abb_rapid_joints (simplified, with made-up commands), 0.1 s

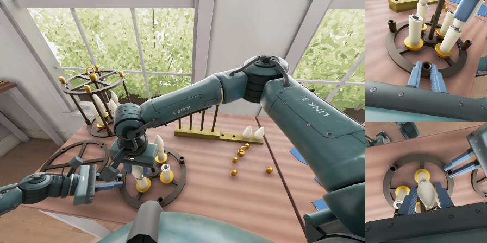R joints 97 7 -101 105 -89 71 -65, 353 75 121, 4 14 -99, 30 94 14, 40. L joints 67 69 -106 109 -27 28 -102, 383 163 33, 16 -85 -50, -98 -18 0, 20. Torso joints 378. Base. Camera 112 -18 514, 74 -16 -66, -21 -98 0
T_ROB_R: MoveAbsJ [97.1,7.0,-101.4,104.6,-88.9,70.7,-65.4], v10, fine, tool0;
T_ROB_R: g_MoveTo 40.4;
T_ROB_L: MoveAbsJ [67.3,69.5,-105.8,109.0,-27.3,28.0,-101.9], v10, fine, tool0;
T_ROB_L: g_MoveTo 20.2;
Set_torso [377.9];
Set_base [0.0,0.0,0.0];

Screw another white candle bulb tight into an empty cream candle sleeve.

T_ROB_R: MoveAbsJ [96.7,7.1,-101.1,104.2,-88.4,70.8,-71.7], v20, fine, tool0;
T_ROB_L: MoveAbsJ [67.3,69.6,-105.8,109.2,-27.4,27.8,-101.8], v10, fine, tool0;
T_ROB_L: g_MoveTo 15.6;
Set_base [0.2,0.0,0.0];
